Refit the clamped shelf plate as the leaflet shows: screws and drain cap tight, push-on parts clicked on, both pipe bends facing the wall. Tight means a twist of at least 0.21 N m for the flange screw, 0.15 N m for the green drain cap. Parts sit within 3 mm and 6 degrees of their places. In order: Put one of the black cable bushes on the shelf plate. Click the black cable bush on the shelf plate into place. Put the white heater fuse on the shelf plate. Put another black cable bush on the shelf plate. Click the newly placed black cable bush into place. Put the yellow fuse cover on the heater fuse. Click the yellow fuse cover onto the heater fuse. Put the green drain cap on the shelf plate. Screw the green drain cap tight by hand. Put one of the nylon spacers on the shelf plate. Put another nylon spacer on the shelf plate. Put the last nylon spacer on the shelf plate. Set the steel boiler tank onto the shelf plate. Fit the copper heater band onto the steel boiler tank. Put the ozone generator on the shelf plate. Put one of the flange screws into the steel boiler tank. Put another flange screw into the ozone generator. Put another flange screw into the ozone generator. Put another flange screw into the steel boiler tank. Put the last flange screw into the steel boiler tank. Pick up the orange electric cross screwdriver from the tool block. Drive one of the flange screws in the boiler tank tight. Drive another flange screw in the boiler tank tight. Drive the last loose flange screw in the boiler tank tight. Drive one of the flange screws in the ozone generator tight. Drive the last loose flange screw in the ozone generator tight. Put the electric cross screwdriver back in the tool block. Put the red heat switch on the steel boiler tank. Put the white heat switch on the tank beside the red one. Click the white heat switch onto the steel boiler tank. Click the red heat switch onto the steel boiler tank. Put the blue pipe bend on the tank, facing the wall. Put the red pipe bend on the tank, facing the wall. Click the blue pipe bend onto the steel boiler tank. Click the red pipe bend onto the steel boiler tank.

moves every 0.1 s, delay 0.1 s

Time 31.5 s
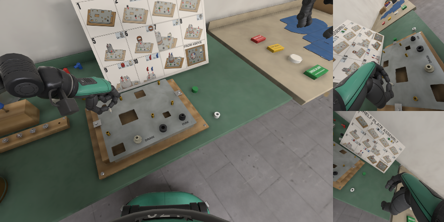C555 R575533328504600499461502592036t515521625i524572625m507572625r490540566l479539559e624531251 L454591317500600500435500424000t517464606i519447608m507457567r490459560l479460554e373538246 E498547

L554499501500510500500e524516545
L553499500500510500500
L553500501500510499500
L553499501501511499500
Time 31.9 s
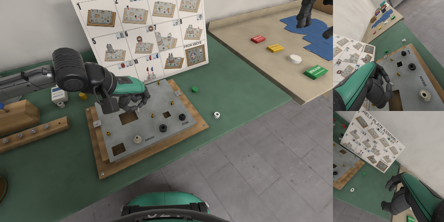C555 R575533328504600499461502592036t515521625i524572625m507572625r490540566l479539559e624531251 L476591318499600500424499435000t517464606i519447608m507457567r490459560l479460554e383545265 E498547

L553499500501511500500
L552499500501510500500
L548500501500509499500t501497499e537503528
L540501501500508499500t501496498i501503498
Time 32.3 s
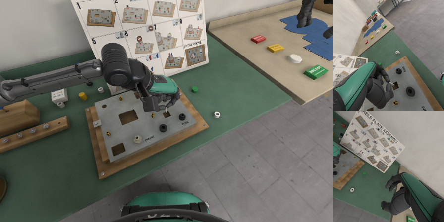C555 R575533328504600499461502592036t515521625i524572625m507572625r490540566l479539559e624531251 L499591319499600500415499447000t517464606i519447608m507457567r490459560l479460554e399550281 E498547

L525505500i501504498m500499499r500500499
L512509499500502500500l500500499
L503507499t500498499i500503499
L500503500
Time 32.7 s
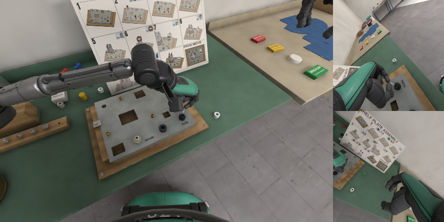C555 R575533328504600499461502592036t515521625i524572625m507572625r490540566l479539559e624531251 L511593319499600500411499454000t518464606i519447608m507456567r490459559l479460554e408551287 E498547

Lm500500501r500500501l500500501
hold
hold
L501502502497500506500
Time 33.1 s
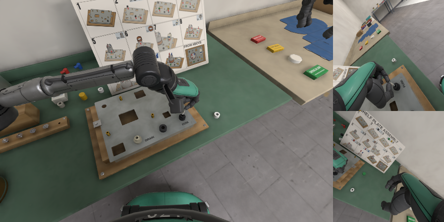C555 R575533328504600499461502592036t515521625i524572625m507572625r490540566l479539559e624531251 L511594319500600500411499454000t518464606i519447608m507456567r490459560l478460554e409552287 E498547

L503505504494500513500
L504505504492500517500
L504505503492500517500
L503503501495500512500
